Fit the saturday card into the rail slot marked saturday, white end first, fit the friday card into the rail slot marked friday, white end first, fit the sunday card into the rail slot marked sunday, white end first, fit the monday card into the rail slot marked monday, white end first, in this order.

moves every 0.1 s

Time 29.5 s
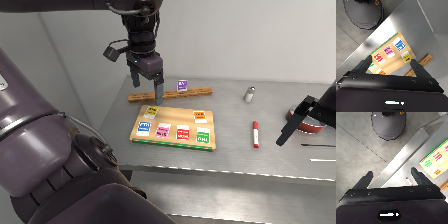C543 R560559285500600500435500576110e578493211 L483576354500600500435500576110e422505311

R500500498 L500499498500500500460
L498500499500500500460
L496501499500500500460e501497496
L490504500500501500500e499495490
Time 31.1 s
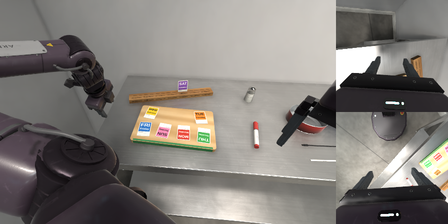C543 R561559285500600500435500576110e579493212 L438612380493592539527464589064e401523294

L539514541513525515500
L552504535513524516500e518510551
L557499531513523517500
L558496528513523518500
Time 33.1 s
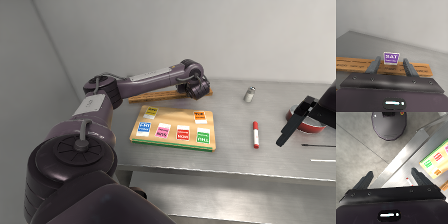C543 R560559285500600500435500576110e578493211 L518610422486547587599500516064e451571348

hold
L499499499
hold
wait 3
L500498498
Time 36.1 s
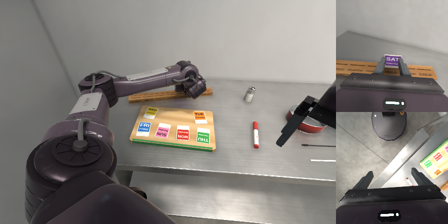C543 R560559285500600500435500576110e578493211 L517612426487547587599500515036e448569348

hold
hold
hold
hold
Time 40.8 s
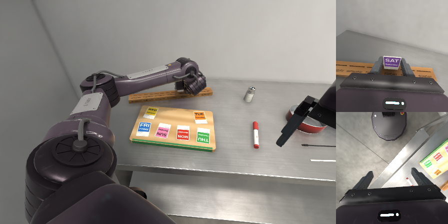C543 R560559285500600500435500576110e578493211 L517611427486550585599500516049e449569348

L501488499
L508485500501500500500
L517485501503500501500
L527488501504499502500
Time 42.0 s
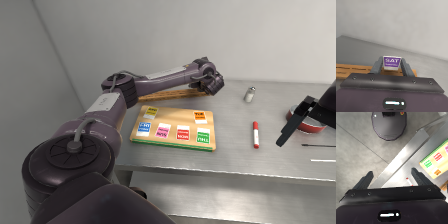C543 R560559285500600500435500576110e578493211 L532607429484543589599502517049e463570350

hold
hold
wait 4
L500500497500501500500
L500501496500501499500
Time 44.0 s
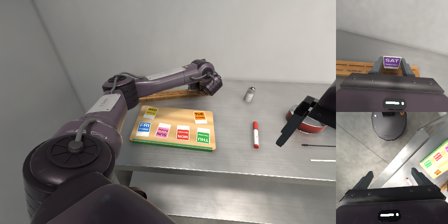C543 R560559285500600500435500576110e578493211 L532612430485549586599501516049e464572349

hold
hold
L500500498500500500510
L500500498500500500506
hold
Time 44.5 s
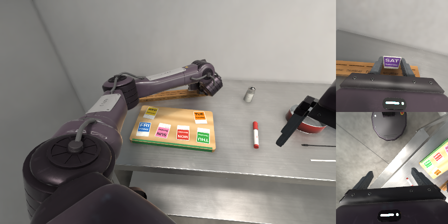C543 R560559285500600500435500576110e578493211 L532613430485549586599501516052e464572350

hold
hold
hold
hold
hold
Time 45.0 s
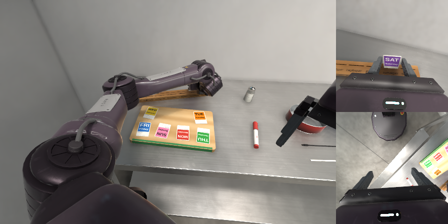C543 R560559285500600500435500576110e578493211 L532613429485549586599501516055e464572349

R500498498 L499497499
R500494498e500495502 L499493499e502492501
R500488498e500488502 L500486498e502485501
R500482498e500482502 L500480498e502481500
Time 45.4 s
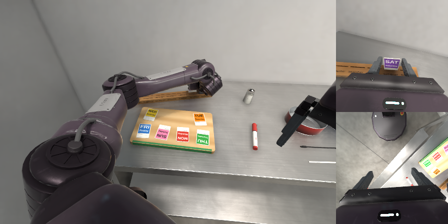C543 R560559285500600500435500576110e578494211 L532613429485549586599501516055e464572349

R500477498e498479503 L500475498e502479500
R499472498e496477503 L500471498e502477500
R499475499e497478503 L500474498e502478500
R500477499e498479503 L499477498e502478500
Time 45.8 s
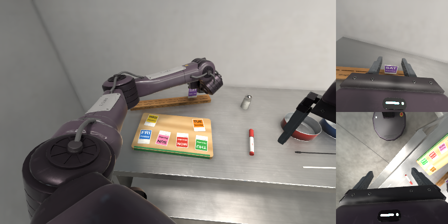C543 R560558285500600500435500576110e577493211 L532611429485549586599501516055e464572350

R500479498e499480502 L499478498e502479500
R500480498e500481502 L500479499e502479500
R500481498e501481503 L500479498e502480500
R500479498e500480503 L500477498e502479500
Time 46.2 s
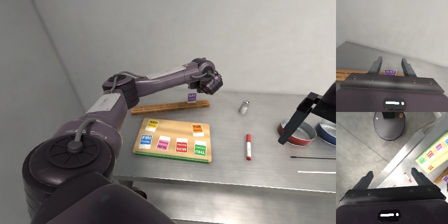C543 R560558285500600500435500576110e577494211 L532611429485549586599501516055e464572349

R499478498e499479502 L500478498e502478500
R499478498e499479502 L500478498e502478500
R500478498e500479503 L499477498e502478500
R500479498e500480503 L499477498e501478500
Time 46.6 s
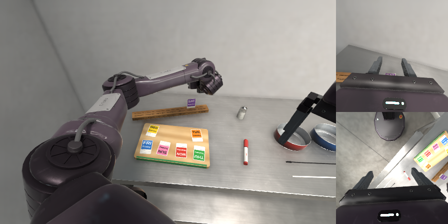C543 R560558285500600500435500576110e577493211 L532611429485549586599501516055e464572349

R500480498e500480503 L500479498e502479500
R500483498e502481503 L500482498e502479500
R500488498e503485503 L500487498e502482500
R499494498 L499493498
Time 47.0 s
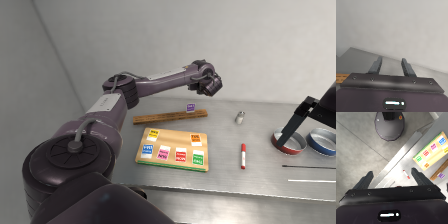C543 R560560285500600500435500576110e578493211 L532613429485549586599501516055e464572349

hold
hold
hold
R500499498 L500497498
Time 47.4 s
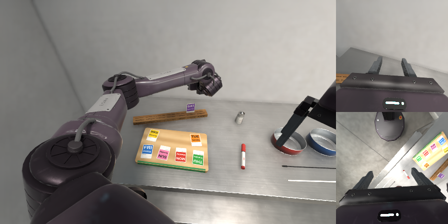C543 R560559285500600500435500576110e578493211 L532613429485549586599501516055e464571349

L500498498500500500509
L498500496498500499500
L495502493495500499500
L489508486489500499500
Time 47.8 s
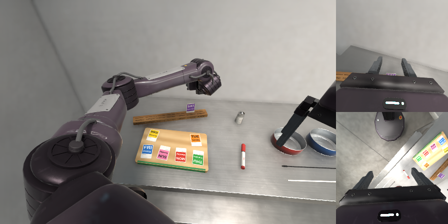C543 R560559285500600500435500576110e578493211 L530614428486554583599501516057e463572349

L483515479484499498500
L482514479485499498500
L486509483489500499500
L490506486491500499500
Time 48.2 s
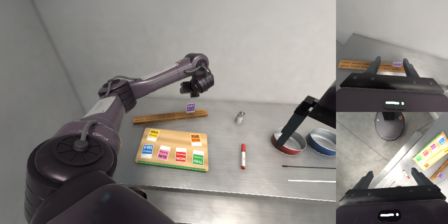C543 R560559285500600500435500576110e578493211 L524620420487570571599502516064e461574348

L494505487492500499500e500492502
L492505487492500499500e497475505
L488506488492499500500e493472506
L485508485491500500500e491478503
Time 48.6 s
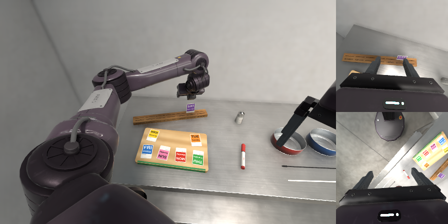C543 R560559285500600500435500576110e578493211 L519623415488578562599503516064e458566350

L478514474484501499500e484476501
L469520464477502499500e477476499
L465522459473503499500e474484496
L465521458473503498500e476489495
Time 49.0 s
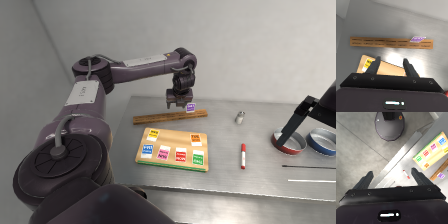C543 R560560285500600500435500576110e578493211 L507632400491594532599505511064e448558349

L466520459473503498500e478492494
L466520459474504498500e480496494
L467519458475505497500e480499493
L467518459477505496500e481500494
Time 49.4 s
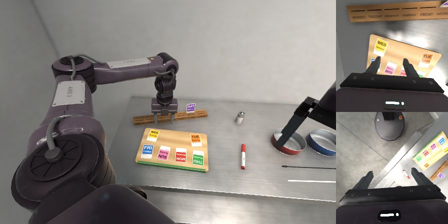C543 R560560285500600500435500576110e578493211 L492641383496600495600504503064e437555345

L466519461481504497500e481501493
L468520465487504498500
L472522469492505498500
L477521475496504498500
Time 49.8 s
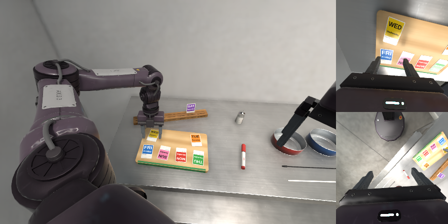C543 R560559285500600500435500576110e578493211 L479651369499598478600500497064e428556341

L483520482499503499500
L490518489500502500500
L496512495
L499506498500501500500
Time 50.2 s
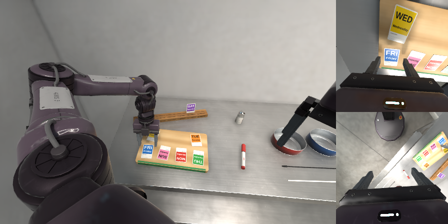C543 R560560285500600500435500576110e578493211 L475658365499597478600500494064e425557339

L500503499
hold
L499500498
hold
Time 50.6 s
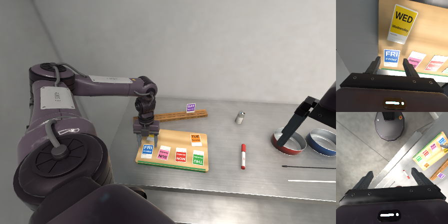C543 R560560285500600500435500576110e578493211 L475659365499597477600500494064e425557339

L500500499
hold
hold
hold
L499505499
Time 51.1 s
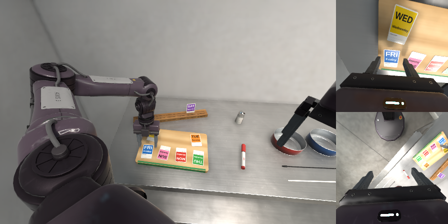C543 R560560285500600500435500576110e578493211 L475659365499597477600500494064e425557339

L498510499
L498510499
L499508499
L500506498
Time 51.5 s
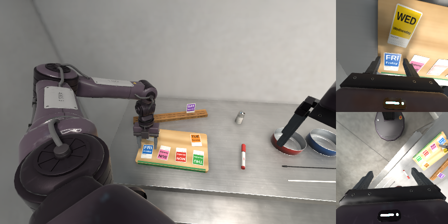C543 R560560285500600500435500576110e578493211 L475663365499597477600500494064e427558340

L500504498
hold
hold
hold
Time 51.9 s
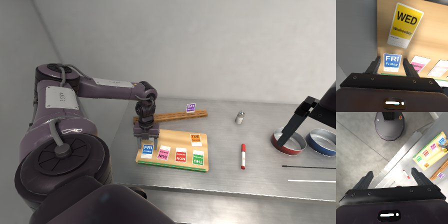C543 R560560285500600500435500576110e578493211 L475664365499597478600500494064e427558340

L500501499500500500472
hold
hold
hold
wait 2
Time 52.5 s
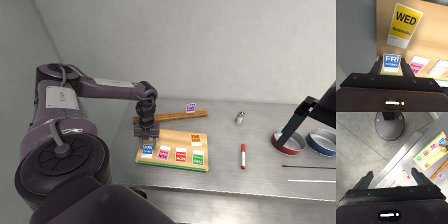C543 R560560285500600500435500576110e578493211 L475664365498597478600500493049e427558340

L499501498
hold
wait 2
L499497499
L500492500501500500500
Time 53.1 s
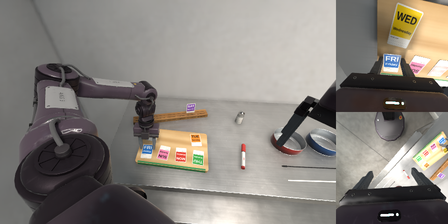C543 R560560285500600500435500576110e578493211 L475664365498597478600500494049e427558340

L504480504505499501500
L509471510511498502500
L517469520520497503500
L525471529528496504500
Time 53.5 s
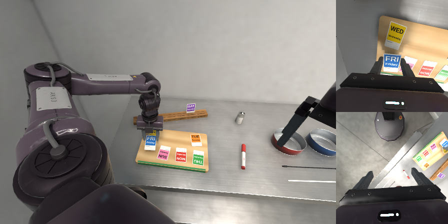C543 R560559285500600500435500576110e579493211 L480652372495600500600505498049e424556338

L530476536533496504500
L532481540534496504500
L533486542534496503500e532501517
L534488542535497502500e538500518
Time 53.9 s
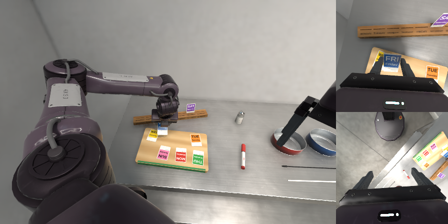C543 R560560285500600500435500576110e578493211 L494645391489587548599509508049e432557343

L534490542536497501500
L533492541536497501500
L532495540535498501500
L531497540533499500500
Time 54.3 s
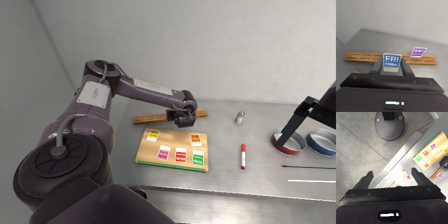C543 R560560285500600500435500576110e578493211 L509642409485551584599504515049e452560350

L526502537529500500500
L521505534523500500500
L514508527515501500500
L508509519509501500500
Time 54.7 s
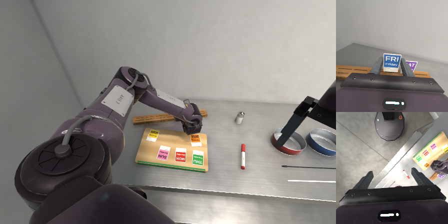C543 R560560285500600500435500576110e578493211 L517645423485524596599499516049e469566350

L503508510
L500506503
L499503500
L499502499
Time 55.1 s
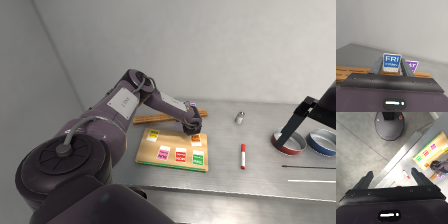C543 R560560285500600500435500576110e578493211 L517647426485522596599499515049e473568350

hold
hold
hold
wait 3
L499501499
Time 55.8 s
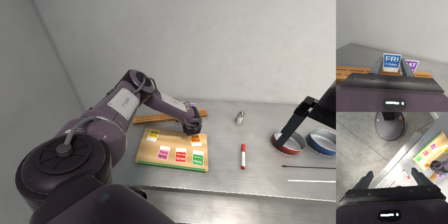C543 R560560285500600500435500576110e578493211 L517648426485523596599499515049e474568350

L499504499501500500500
L500505498
L500503498
L500502498501500501500
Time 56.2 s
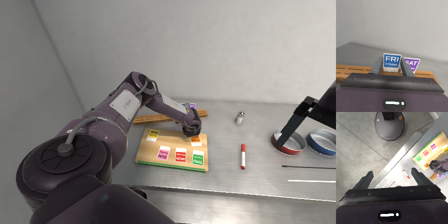C543 R560560285500600500435500576110e578493211 L517650426485522596599499516049e475570349

L500503497502500501500
L500504497503500500500
L500505497504500500500
L500504497
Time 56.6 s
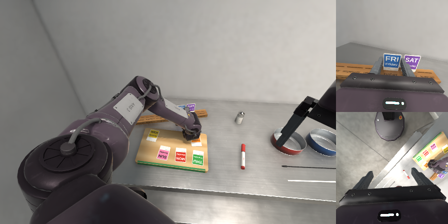C543 R560560285500600500435500576110e578493211 L517653425485517597599499515049e477573348

L500502498502500500500
L499501498
L500501498
hold
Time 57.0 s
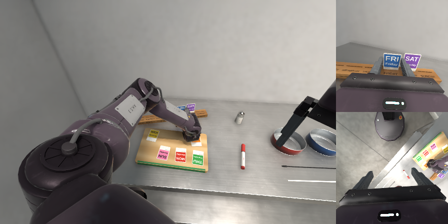C543 R560560285500600500435500576110e578493211 L517654425485516598599499515049e478574348

hold
hold
L499499499500500500510
L499498499500500500506
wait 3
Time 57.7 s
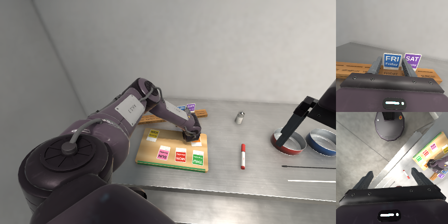C543 R560560285500600500435500576110e578493211 L517654425485516598599499515059e478574348

hold
hold
hold
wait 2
L500499495
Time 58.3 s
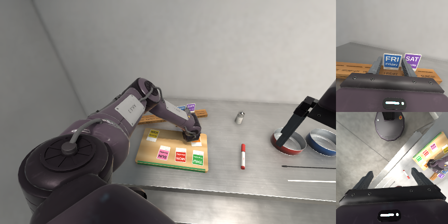C543 R560560285500600500435500576110e578493211 L517654425485516598599499515055e478574348

L501499493500500500509
L501498493
L500497494
L499495492498500500500
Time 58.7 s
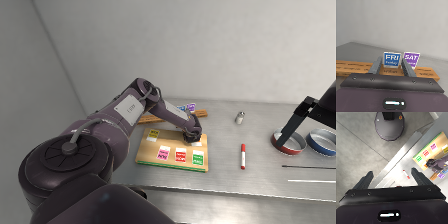C543 R560560285500600500435500576110e578493211 L517653423485516598599499515055e477574348

L499493488496500500500
L498492482493500499500
L495492478489501498500e480487505
L493491475485501497500
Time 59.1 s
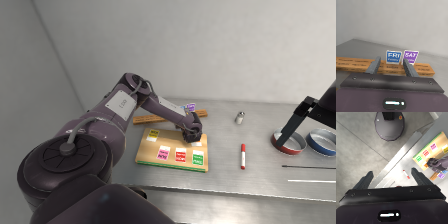C543 R560559285500600500435500576110e578493211 L516651416486527595599499515064e470569350

L492492472483501496500
L490493470482499492500
L489494469482496486500
L488495469483489478500
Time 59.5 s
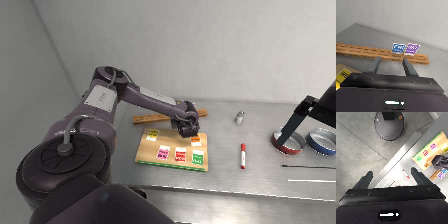C543 R560559285500600500435500576110e578493211 L513648404491553584598490517064e454565350

L487496469484482472500
L487498468484475467500e475495494
L487499468483470465500e476492493
L488499468482466467500
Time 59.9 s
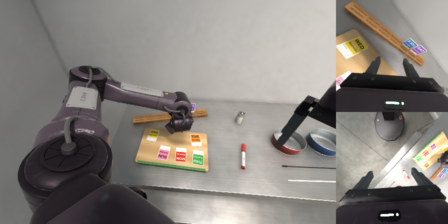C543 R560559285500600500435500576110e578493211 L507647390496575566572456554064e441562346

L487500467482464469500
L487501466482462472500
L487502466481460475500
L487503466482459477500
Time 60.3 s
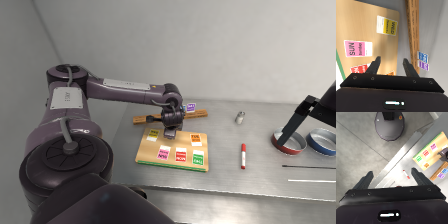C543 R560559285500600500435500576110e578493211 L502647376501590543510457590064e431560342

L488504467484457480500
L488506469486456483500
L488507471488457485500
L490509473492458487500
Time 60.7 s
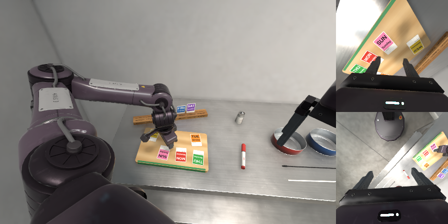C543 R560559285500600500435500576110e578493211 L497649363505597525442482580064e424557338

L491511477494459490500
L493512482496464492500
L496512488498469493500
L497510492499477495500
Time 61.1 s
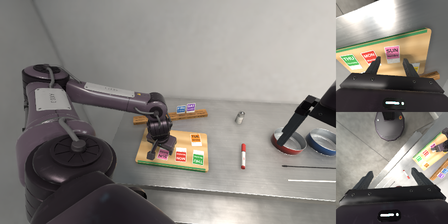C543 R560559285500600500435500576110e578493211 L494655356505597522407496537064e422557337

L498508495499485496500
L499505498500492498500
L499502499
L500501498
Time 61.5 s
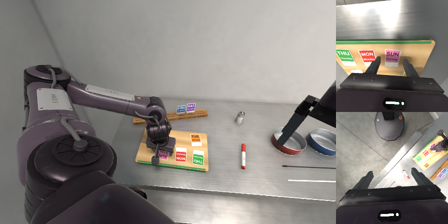C543 R560559285500600500435500576110e578493211 L494658355505597522403500523064e423558337

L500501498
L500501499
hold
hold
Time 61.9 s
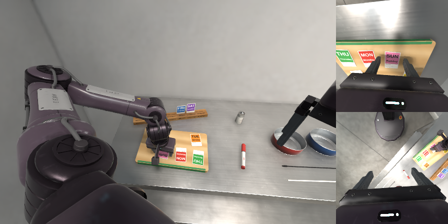C543 R560559285500600500435500576110e578493211 L493658355505597522403500524064e423558337

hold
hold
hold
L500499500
